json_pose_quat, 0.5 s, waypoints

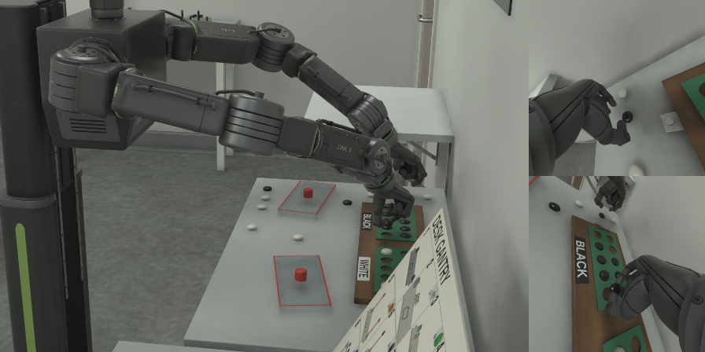R 610 45 817, -1 0 -100, 63 77 0, 9, tips 15 24 91, 15 53 92, 6 38 53, -9 35 48, -18 34 43. L 646 309 806, 0 0 -100, -94 -35 0, 18, tips 14 -18 91, 14 -60 92, 6 -37 62, -8 -34 55, -18 -33 50. Base. Camera 588 -1481 1456, -14 93 -33, 99 16 1
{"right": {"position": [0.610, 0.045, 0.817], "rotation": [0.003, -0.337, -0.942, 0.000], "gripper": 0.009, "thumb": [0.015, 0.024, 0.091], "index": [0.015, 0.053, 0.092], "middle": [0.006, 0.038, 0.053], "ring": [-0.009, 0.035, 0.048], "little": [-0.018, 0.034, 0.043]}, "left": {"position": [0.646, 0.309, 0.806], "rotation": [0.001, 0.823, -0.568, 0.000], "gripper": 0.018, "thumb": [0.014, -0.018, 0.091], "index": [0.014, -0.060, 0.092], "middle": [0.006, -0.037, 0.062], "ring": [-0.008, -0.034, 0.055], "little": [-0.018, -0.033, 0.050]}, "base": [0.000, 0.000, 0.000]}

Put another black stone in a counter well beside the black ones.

{"right": {"position": [0.610, 0.043, 0.807], "rotation": [0.002, -0.336, -0.942, -0.001], "gripper": 0.000, "thumb": [0.015, 0.030, 0.088], "index": [0.016, 0.046, 0.089], "little": [-0.018, 0.035, 0.042]}, "left": {"position": [0.646, 0.306, 0.781], "rotation": [0.002, 0.823, -0.568, 0.000], "gripper": 0.013, "thumb": [0.014, -0.022, 0.091], "index": [0.014, -0.056, 0.092], "little": [-0.018, -0.033, 0.049]}}
